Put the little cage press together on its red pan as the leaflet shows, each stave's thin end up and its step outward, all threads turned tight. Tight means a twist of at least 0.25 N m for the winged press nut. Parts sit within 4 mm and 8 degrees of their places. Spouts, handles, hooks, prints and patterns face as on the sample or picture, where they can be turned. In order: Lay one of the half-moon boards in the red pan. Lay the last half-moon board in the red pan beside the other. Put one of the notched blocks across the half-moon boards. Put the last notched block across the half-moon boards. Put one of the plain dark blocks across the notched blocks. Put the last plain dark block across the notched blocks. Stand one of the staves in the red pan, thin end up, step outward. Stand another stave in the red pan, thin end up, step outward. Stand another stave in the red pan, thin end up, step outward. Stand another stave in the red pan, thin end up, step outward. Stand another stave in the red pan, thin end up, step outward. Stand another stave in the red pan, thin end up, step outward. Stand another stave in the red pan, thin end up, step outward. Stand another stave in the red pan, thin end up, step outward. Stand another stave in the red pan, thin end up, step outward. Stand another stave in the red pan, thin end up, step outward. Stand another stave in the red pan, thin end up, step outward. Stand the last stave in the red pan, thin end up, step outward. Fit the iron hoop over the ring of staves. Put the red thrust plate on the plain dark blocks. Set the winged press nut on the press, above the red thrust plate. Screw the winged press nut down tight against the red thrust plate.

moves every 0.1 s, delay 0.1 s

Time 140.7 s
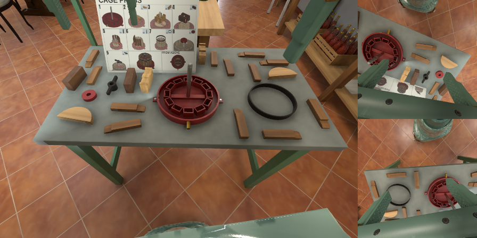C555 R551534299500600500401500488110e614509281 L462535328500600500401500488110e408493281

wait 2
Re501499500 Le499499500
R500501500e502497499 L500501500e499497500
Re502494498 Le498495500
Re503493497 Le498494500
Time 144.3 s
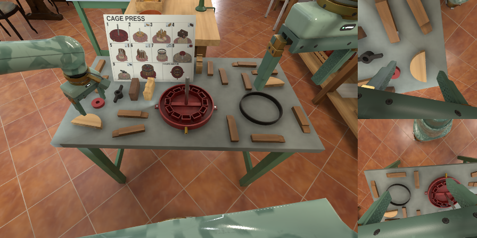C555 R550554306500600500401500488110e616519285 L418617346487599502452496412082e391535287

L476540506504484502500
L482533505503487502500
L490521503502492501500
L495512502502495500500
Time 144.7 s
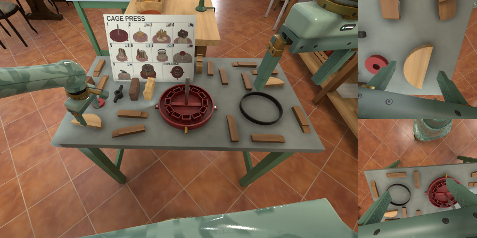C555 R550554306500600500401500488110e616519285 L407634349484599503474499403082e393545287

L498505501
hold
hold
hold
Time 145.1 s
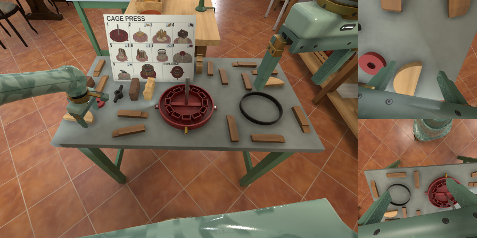C555 R550554306500600500401500488110e616519285 L406638349483599504479500402082e393548288

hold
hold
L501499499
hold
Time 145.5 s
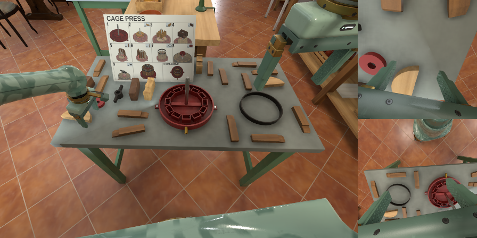C555 R550554306500600500401500488110e616519285 L406638349483599504479500402082e393548288

L500499500
hold
hold
L494499503500500501494
L487498507
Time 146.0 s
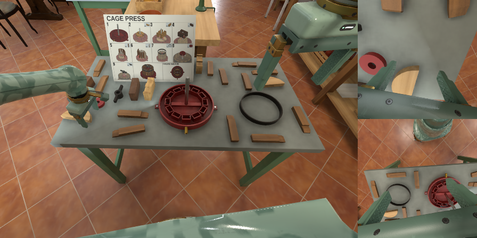C555 R550554306500600500401500488110e616519285 L405638350483598504479500402077e394548288

L478498513
L473499516500499500500
L474502515
L478505513
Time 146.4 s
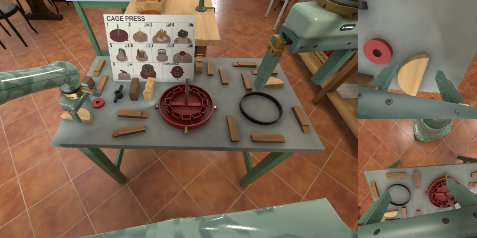C555 R550554306500600500401500488110e616519285 L396637355483598504480500402076e396550289

L487510508
L494513503
L498511501
L499507500
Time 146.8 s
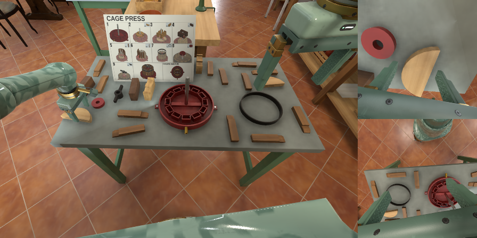C555 R550554306500600500401500488110e616519285 L392642358483598503479500402076e402556290

L500504500
hold
hold
hold
L500499500500500500460
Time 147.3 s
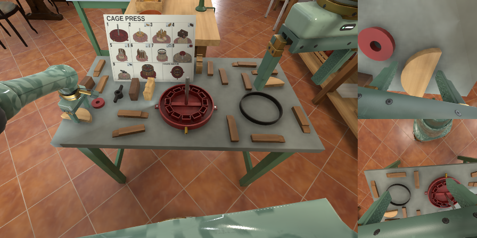C555 R550554306500600500401500488110e616519285 L392643358482598504479500402076e404558291

L500499500500500500460
L500499499500500500460
L500499499500500500490
L500499500500500500490
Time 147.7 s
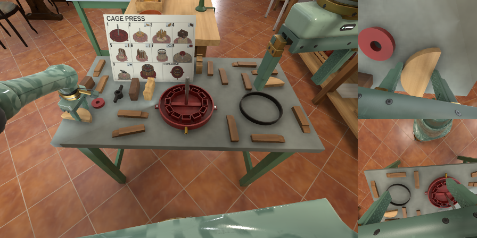C555 R550554306500600500401500488110e616519285 L391643358482598504479500402057e404558291

L501499500500500500490
L500498499
L500495499
L500489499500501500500
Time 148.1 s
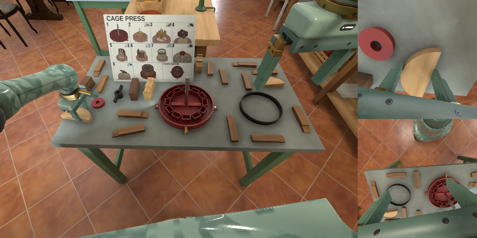C555 R550554306500600500401500488110e616519284 L391643358482598504479500402057e403558290

L501481498499504500500
L502473493498511499500
L504469486496519498500e471470488
L506468478495526497500e466470482
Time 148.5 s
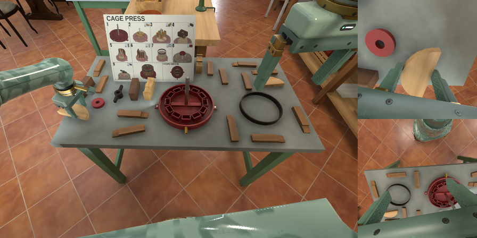C555 R550554306500600500401500488110e616519284 L392633356484599504465498406057e394549287

L508471471494532497500e466475478
L510475466495535497500
L511480463495536497500
L513484463495536497500
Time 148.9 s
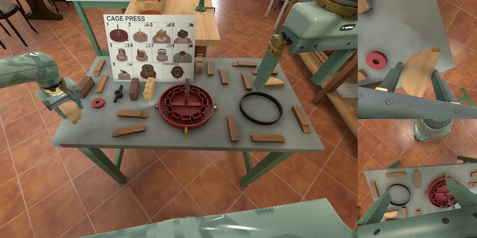C555 R550554306500600500401500488110e616519285 L395624345488599504431495428057e383541280

L514487463495537497500
L515489466496536496500
L515492468496536496500
L516494471497535496500
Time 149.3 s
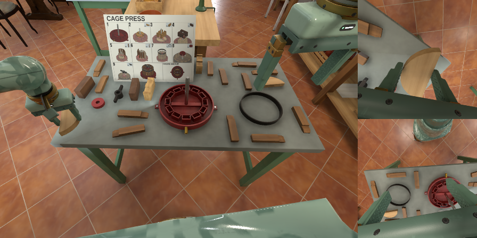C555 R550554306500600500401500488110e616519285 L401619330495600502404496472057e373538270

L516495474498535497500
L514497480499529497500
L510498487499520498500
L506499493499512499500
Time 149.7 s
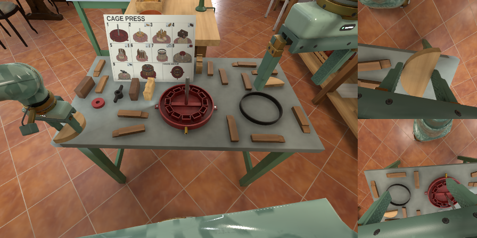C555 R550554306500600500401500488110e616519285 L406617321500600501401500516057e369539263

hold
hold
hold
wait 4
B501497501
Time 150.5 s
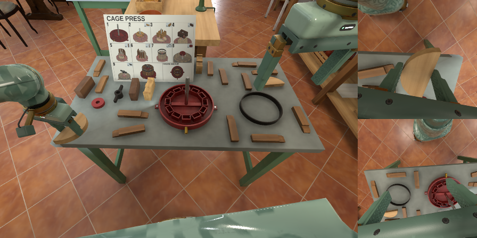C555 R550554306500600500401500488110e616519285 L408617320500600501403500523057e368539262

B504490502
B509479505
B513468507
L502499501 B517457510
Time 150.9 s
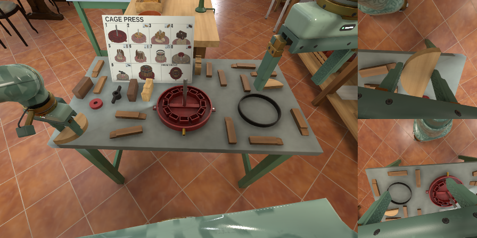C555 R550554306500600500401500488110e616519285 L408617320501600501403500523057e369539263

B521448511
B524443513
B525439514
B526437515
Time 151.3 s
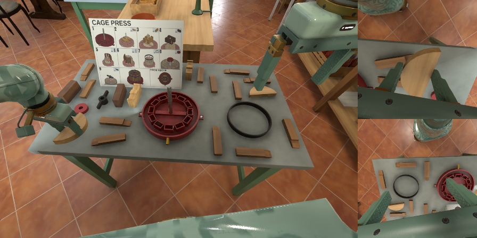C555 R550554306500600500401500488110e613519283 L407617320500600501403500523057e365539262

B526436514
B525439514
B522445512
B520451511
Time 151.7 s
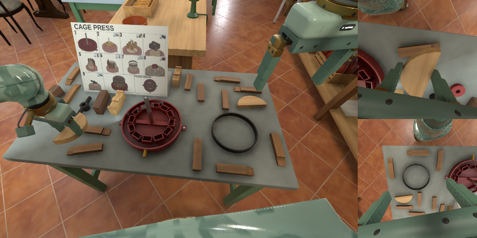C555 R550554306500600500401500488110e613519282 L407617320500600500403500523057e365539261

B516460509
B512471507
B508481504
hold
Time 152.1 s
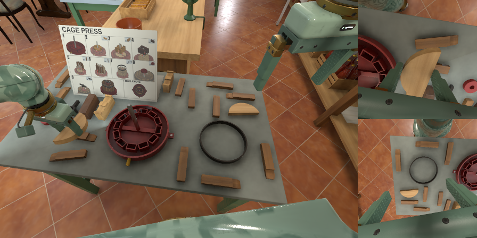C555 R550554306500600500401500488110e615519284 L407617319500600500403500523057e368539262

hold
hold
hold
hold
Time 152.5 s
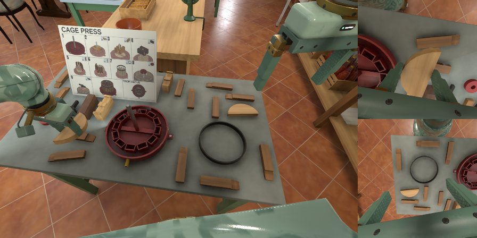C555 R550554306500600500401500488110e616519285 L407617320500600501403500523057e369539263

hold
hold
R500500499500501500472 L500499499500501500500
R501504503500505499500 L503499498500505499500
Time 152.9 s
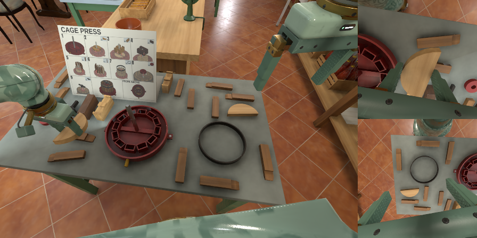C555 R550554306500600500401500488089e616519285 L407617320500600500403500524057e368539262

R502510508500510499500 L507499496500511499500
R504521516501518498500 L512500493500520498500
R506532523501526497500 L516501492500528497500
R508542531501530497500 L520502494501533496500
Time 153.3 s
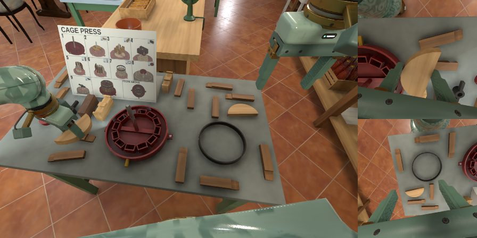C555 R551563312503600500401503513082e615523286 L412617317503600500413503548057e368540262

R508547535501531497500 L523503497501535496500
R509551538502531497500 L525505500502536496500
R509552538503529497500 L526506504502535495500
R509553538503529497500 L527508506503535495500
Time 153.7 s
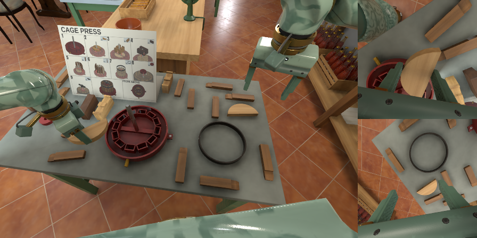C555 R555580325507600499413506549082e614530289 L420619317508600499442506581057e370542264

R509553538504528497500 L529510509504536495500
R509552537504527497500 L531512511504535496500
R509552537504527497500 L533515512504533496500
R509552537505528497500 L532515511504526496500e519512519
